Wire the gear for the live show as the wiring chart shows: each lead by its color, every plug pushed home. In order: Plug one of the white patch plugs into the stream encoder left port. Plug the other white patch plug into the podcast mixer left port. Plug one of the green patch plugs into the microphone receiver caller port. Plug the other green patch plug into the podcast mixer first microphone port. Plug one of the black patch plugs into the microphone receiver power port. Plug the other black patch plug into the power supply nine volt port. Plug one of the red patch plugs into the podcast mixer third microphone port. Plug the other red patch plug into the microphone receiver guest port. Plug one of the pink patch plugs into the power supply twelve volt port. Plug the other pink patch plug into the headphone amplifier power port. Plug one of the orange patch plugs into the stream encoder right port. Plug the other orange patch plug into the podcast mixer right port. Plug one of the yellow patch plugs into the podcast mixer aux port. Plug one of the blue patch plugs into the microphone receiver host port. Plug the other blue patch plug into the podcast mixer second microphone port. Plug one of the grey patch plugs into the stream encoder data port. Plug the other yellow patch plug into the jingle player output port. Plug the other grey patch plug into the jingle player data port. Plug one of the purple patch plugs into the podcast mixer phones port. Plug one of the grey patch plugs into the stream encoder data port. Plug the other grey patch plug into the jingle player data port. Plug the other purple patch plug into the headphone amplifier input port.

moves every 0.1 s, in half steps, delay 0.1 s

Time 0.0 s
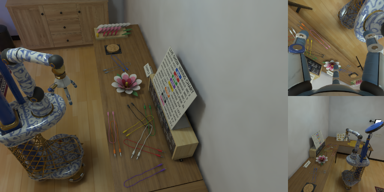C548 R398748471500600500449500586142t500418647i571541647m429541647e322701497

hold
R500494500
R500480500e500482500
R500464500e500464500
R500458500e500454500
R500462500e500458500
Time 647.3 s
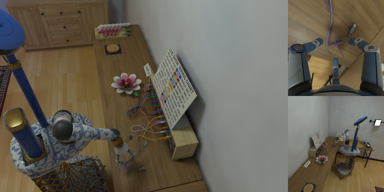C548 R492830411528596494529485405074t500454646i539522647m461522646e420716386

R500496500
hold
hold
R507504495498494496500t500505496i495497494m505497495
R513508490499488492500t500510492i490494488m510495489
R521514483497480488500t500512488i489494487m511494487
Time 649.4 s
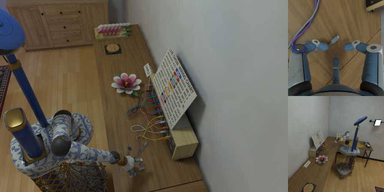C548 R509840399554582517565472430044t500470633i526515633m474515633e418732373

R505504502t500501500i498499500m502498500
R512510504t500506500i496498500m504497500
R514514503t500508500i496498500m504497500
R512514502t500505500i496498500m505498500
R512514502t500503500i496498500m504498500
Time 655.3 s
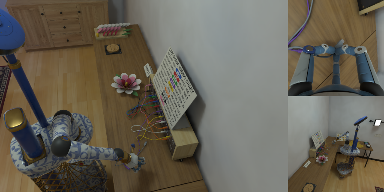C548 R515831400554583517565472430001t500490633i505502631m492506633e417731373

R501488502m510493492e492500497
Ri492496495
hold
hold
hold
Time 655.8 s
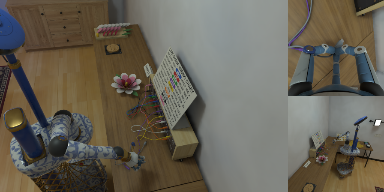C548 R515829400554583517565472430001t500490633i505502631m492506633e416731372

hold
hold
hold
hold
hold
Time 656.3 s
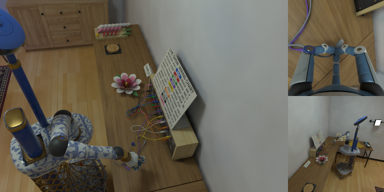C548 R515829400554583517565472430001t500490633i505502631m492506633e416731372

hold
R518490501501502497500
R538480502500504496500
R561470505501506493500
R572468511503508492500
R575480525504508490500t500508495i492496494
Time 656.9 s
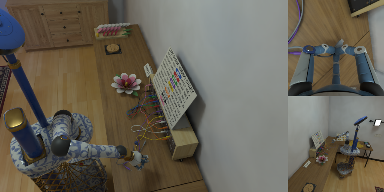C548 R524825401557581516562470428001t500490633i505502631m492506633e422732374

R574498541504510488500t500509493i490495492m512492490
R557518554504508490500t500510493m513491489e575476560
R538534564505506491500t500511492i489494491m514491488e556516524
R528544566505506491500
R529548568505508491500
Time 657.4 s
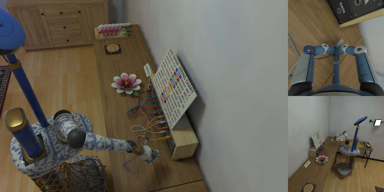C548 R539828414564575515555469422000t500490633i505502631m492506633e438736380

R532548567505508491500
R533546562503506492500
R537544552503504492500
R540540539e537570511
R539532525
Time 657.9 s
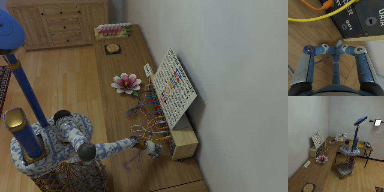C548 R549840429570570514549468418000t500490633i505502631m492506633e448758379

R534524514
R522514506
Rt500509493i490494492m512492489
Rt500508495i492496494m510493492
hold
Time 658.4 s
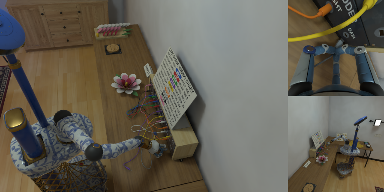C548 R555845432570570514548468418001t500490633i505502631m492506633e452762382

hold
hold
R501496502499502498500
R504496505
R508496508501502497500
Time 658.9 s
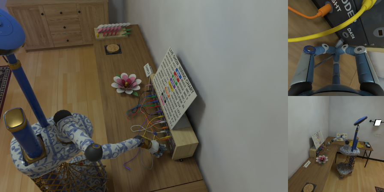C548 R555844432571570513547468418000t500490633i505502631m492506633e452762382

R508496508500502496500
R507494506498504496500
R507496506499504498500
R508496508499502498500
R507496506500502496500
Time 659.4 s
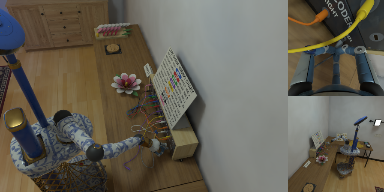C548 R557843434573568511544466417000t500490633i505502631m492506633e453764383

R506496504
R504500500
R504504498
R504506498
R504504498
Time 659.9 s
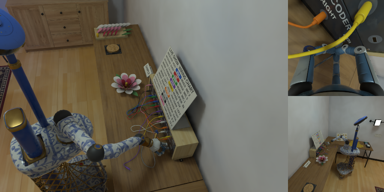C548 R558844434574567511544466417000t500490633i505502631m492506633e454766383

R504504498
R504504498
R504504498
R504502498
R504502498
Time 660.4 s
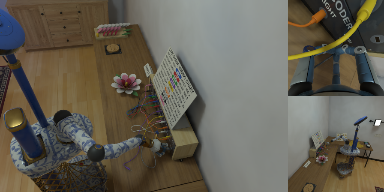C548 R559845434574567511544466417000t500490633i505502631m492506633e454766383

R500500500t500508494i491495493m511492491
Rt500509493i490494492m512492489
R500498500
hold
hold
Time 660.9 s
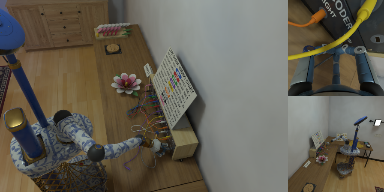C548 R559845434574567511544466417000t500490633i505502631m492506633e454766383

hold
Rt500509494i490495493m512492490
R503500501t500508495i492496494m510493492
R505500502
R507500501503500503500t500508494i491495493m511492491
R509500501510500504500t500509493i490494492m512492489
R509500501514500503500t500510492i489494491m514491488
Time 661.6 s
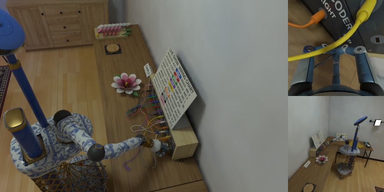C548 R560845434573567512544468416000t500490633i504502631m492506633e455765384

R511500500516500502500t500511492i488494491
R509500501505500502500
R508500503488500498500
R509502507478500494500
R509502507475500493500
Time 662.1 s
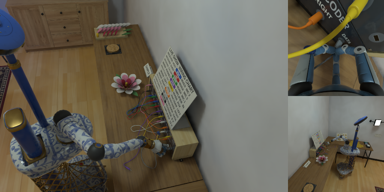C548 R560845434572568513544469416000t500490633i504502631m492505633e455765385

R509502507475500493500
R509502507481500495500e515508515
R510500504495500498500
R512500502512500502500
R513500499524500505500
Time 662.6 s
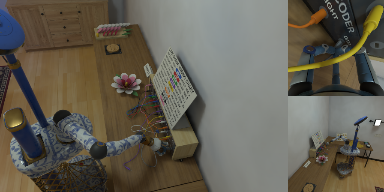C548 R561845434575566505543457420001t500490633i504502631m491505633e457765386

R514500498526500506500
R511502500517500504500
R510502502502500499500
R510502504490500498500
R510500504488500496500
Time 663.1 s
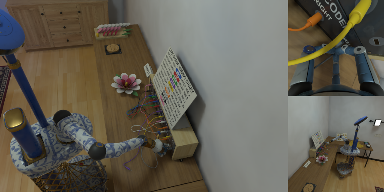C548 R562845434573567513544468416000t500490633i504502631m491505633e456765386

R513502505
R515502505500500500500
R514502503504500500500e503508503
Re503512501
R514502503
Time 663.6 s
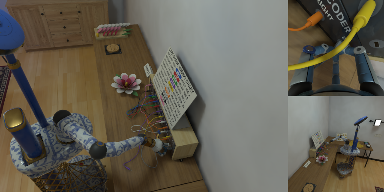C548 R562845434573567511544466417001t500490633i504502631m491505633e457766386

hold
hold
R510502502t500508494i493496493m512493490
R500502500t500497498i505503499m501500496
R497502499t500486500i517510502m489507499
Rt500483502i520512503m485509501
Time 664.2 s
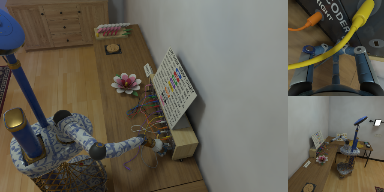C548 R562845434573567511544466417003t500488631i506503629m491505631e456766385

R488494498t500486502m485509502
R476486495m492505501
R461468490498500505500m497502500
R449448487496500510500t500500499e471426488
R440430486496500517500e468396501
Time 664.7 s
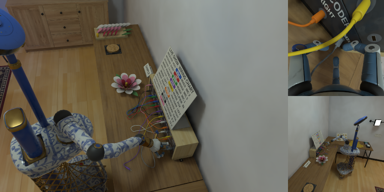C548 R554839432571569510545466417040t500471633i524514633m476514633e452758382

R438420487496500521500e462376514
R438420491494496522500e461376525
R438426496493486520500e454394524
R444448500494476518500e456430510
R456474508496468512500e466474492
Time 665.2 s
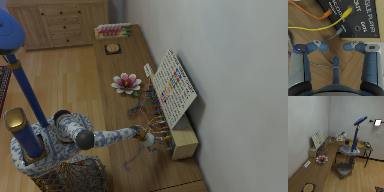C548 R539821430560579510554470422040t500472633i524514633m476514633e440731385

R468494516497464508500e478506479
R475508519499464503500
R480514519501462502500
R479520517500462500500
R479522517500462500500
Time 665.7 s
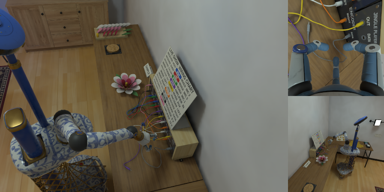C548 R531823435549582528579471446040t500472633i524514633m476514633e436738378

R480524519500464500500
R481528517501464502500
R480532519500464500500
R479536517500464500500
R479538517500462500500
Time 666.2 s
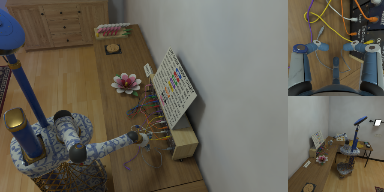C548 R525829440539582541591471472040t500472633i524514633m476514633e436753372

R481536517500464500500
R483534516498468501500
R486526513498474501500
R489520511501482502500
R494512507500490500500
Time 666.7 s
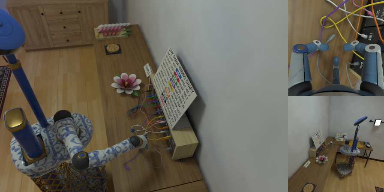C548 R520838444525582551596471499040t500472633i524514633m476514633e438766370

hold
hold
hold
R496500506502498504500t500497500i502502500m497501500
R492500512502498506500t500493504i507504505m493504505
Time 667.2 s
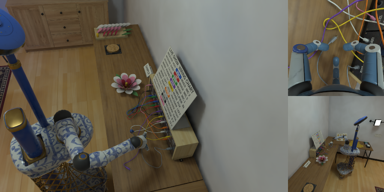C548 R520839445524582551596471502040t500472633i524514633m476514633e438766371

R493500514502498506500t500490509i511506511m489506511
R492498512502500506500t500483513i514508512m486508512
R490498513502500506500i511506508m489506508
R490500513502498506500
R491500515502498506500
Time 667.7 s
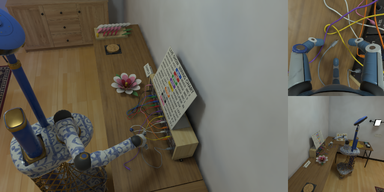C548 R517839448519582553597476502077t500453646i540523646m459523646e440767371

R491500515502498506500
R491500515502498506500
R491500515502498506500
R491500515502500506500
R490500513502500506500
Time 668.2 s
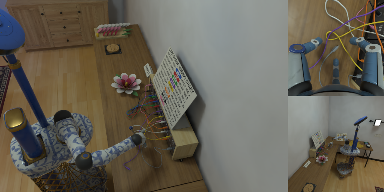C548 R515839452514582555598481504080t500452647i541524646m458524646e441767372

R492500512502498506500
R493500514502498506500
R491500515502498506500
R491500515502498506500
R491502515502498506500
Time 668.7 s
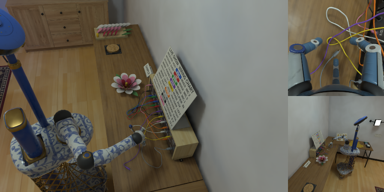C548 R512839456509582557599486504080t500452647i541524646m458524646e443768373

R491506515502500506500
R492514512502500506500
R495522509
R497528503
R500528500
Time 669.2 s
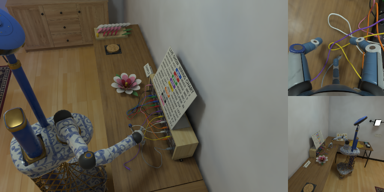C548 R510842459506581559599490505080t500452647i541524646m458524646e444771374

R507520495
R516510491
R520502490
R521500489
R521500489
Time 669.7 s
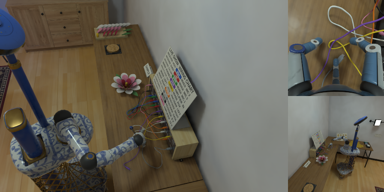C548 R514846457506581559599490505080t500452647i541524646m458524646e446774375

R519496488
R512480493
R504464498m499501501
R500460496499504498500
R503466486498510494500
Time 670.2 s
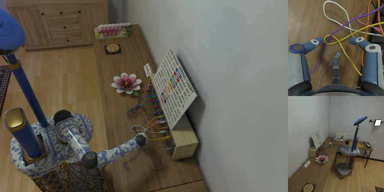C548 R517841455506581558599489504080t500452647i541524646m458524647e446771375

R512480471494520490500
R517494463491526484500
R519500457490528482500
R518500460491526484500
R515500468493522488500
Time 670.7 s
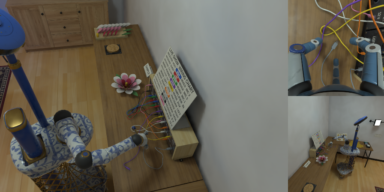C548 R521838447526583550597478486080t500452647i542524646m458524647e439761372

R510500478494516492500
R505500487496508495500
hold
R500500500
hold
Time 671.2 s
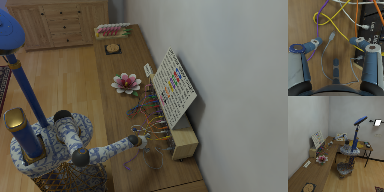C548 R523838442535583544593472478080t500452647i542524646m458524647e438757372

hold
hold
R500502500500494500500t500506498i495497498m505497498
R501502502500488500500t500510493i490495492m510494492
R501504502500482500500t500512490i490494490m510494490
R503504503500476500500t500512489i489494489m510494488
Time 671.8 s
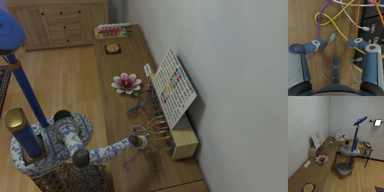C548 R523839443531583546595472485059t500462640i532519640m468519640e439761371

R503506503502470499500t500510494i499499500m502499499
R503506503500470500500t500502501i497498501m503498501
R502506504500472500500t500494504i499500497m501499497
R502504504499476498500t500496500i498499495
R502504504500480500500t500502495i499499496m501499496
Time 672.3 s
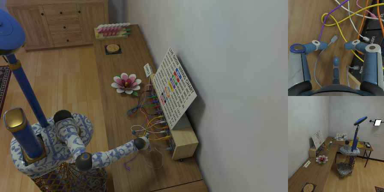C548 R523840444519582553595472509048t500465637i527516634m473515634e441770372

R503502501500486500500t500505495i498498499m503499499
Ri497499500
R500500500500498500500t500502500i498499500m502499500
Rt500502500
Rt500501500i496497498m504497498
R501502502t500504500i497498500m502498500
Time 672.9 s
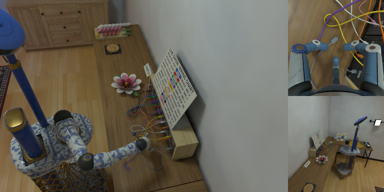C548 R524840444516582555595472515041t500471633i525514633m476514633e443772373

R500506506t500505500i496498500m504498500
R502510510t500505500i497498501m503498501
R505514511t500504500
R505514511t500501499i496498498m503498498
R505512511t500501500i499500500m501500500
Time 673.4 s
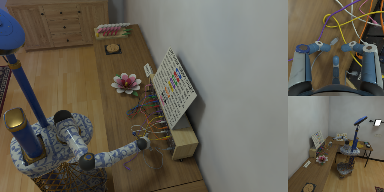C548 R524843446516582554595472516029t500477633i520511633m480511633e444773374

R503512512t500501499i496498498m504498498
R502514510t500505497i493496496m508496496
R501514508t500500501i501501501m499500501
R502514506498502501500t500499501m497502502
R502514504t500498502
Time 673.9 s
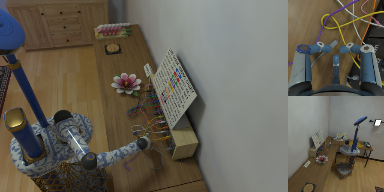C548 R525846449516582554595472515021t500479632i516509631m484509631e446775376

R502512504
R501512502
R500514500
R500514500
R500514500
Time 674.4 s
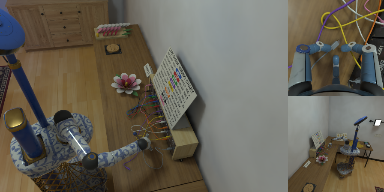C548 R525850449516583554595472515027t500478633i519511633m481511632e447777376

R500514500
hold
R500502500
hold
hold
R500502500
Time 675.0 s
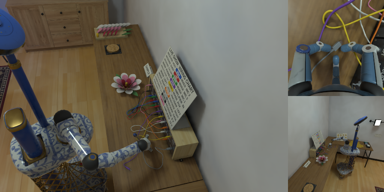C548 R525852449516583554595472515027t500478633i519511633m481511632e447778376

R500504500
R500508500
R500508500
R500510500
R500510500
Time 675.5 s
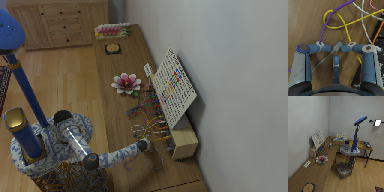C548 R525854449516583554595472515027t500478633i519511633m481511632e447779377

R500500500
hold
hold
Rt500499500
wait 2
R500504500t500501500i498499500m501499500
R500506500t500505500i496497500m504498500
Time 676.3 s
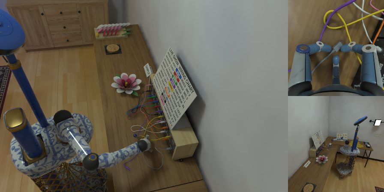C548 R525854449516583554595473515027t500478632i518511633m481511632e447779377

R500508500i496497500
R503508501i495497500m504498500
R503508501t500504500i495497500m504497500
R503508501t500504500i495497500m504497500
R503508501t500505500i495497500m504497500
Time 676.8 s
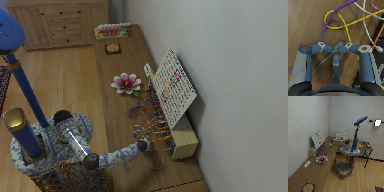C548 R525854449515583554595473515013t500483633i512507633m487507633e447779377

R503508501t500505500i495497500m504498500
Rt500504500i495497499m504498500
Rt500504500i497499499m504498500
Rt500503498i494497496m505497497
Rt500504497i494496496m505496496
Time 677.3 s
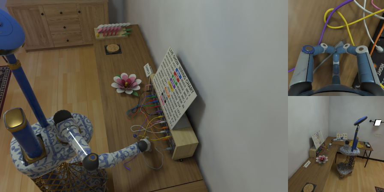C548 R525855449516583554595472515005t500488633i508505633m491506633e447779377

R501502502i494496496
R501498502m505496496
R498490494t500504498i496498498m505497496
R494482485m506496496
R490480472t500505497i495498497m507496495
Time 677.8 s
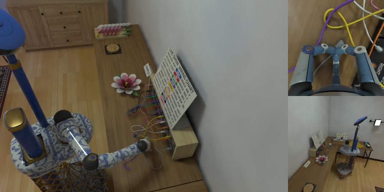C548 R525853448516583554595472515001t500489632i505502631m492505632e446778376

R489476463t500505497i494497496m508495494e472498479
R492456471t500506497i493497496
R496432484t500506496i493496495m509494493
R498420496t500507495i492496494m510494492
R498420501t500508495i491495494m511493492
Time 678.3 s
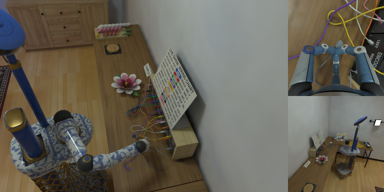C548 R523840442516583554595472515001t500489632i504502631m492505633e441772372

R498434501i490495493m511493491
R500452500t500509494i490495492m512493490
R500472500
Rt500507495i491496494m510494492
hold
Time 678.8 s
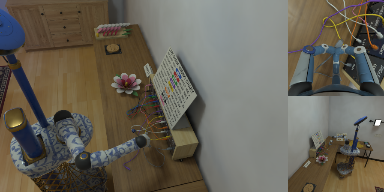C548 R523829442516583554595472515000t500490633i504502631m492505633e440767372

hold
R504498490502506499500
R510494476504512498500
R513488460504520498500
R515486448504528498500
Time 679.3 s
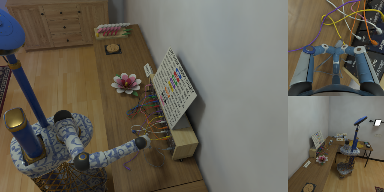C548 R525828437521582554596471507000t500490633i504502631m492505633e438767370

R518484440505532496500
R519484438505534496500
R520482435505536496500
R519482438507536495500
R521486448507534495500
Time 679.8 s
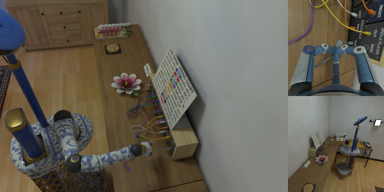C548 R531823419541578548591469473000t500490633i504502631m492505633e429764366

R523488458505536496500
R526492474505536496500
R526494489507534495500t500508495i491495493m511493491
R530498505506534493500
R530502515506536493500t500509494i490495492m512493490
